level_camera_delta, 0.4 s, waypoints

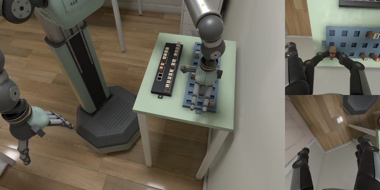R -326 571 263, 0 100 0, 60 0 80, 126, tips 0 -75 145, 23 74 147, 0 74 147, -23 74 147. L 195 714 526, 0 100 0, 31 0 95, 13, tips 0 16 144, 23 -95 135, 0 -14 146, -23 -93 137. Base. Camera 803, -6 81 59, 100 7 0

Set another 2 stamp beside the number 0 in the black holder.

R500500500500500500500 L459485543500544501488t500492497i500511507m500511495r500503502 B500499500
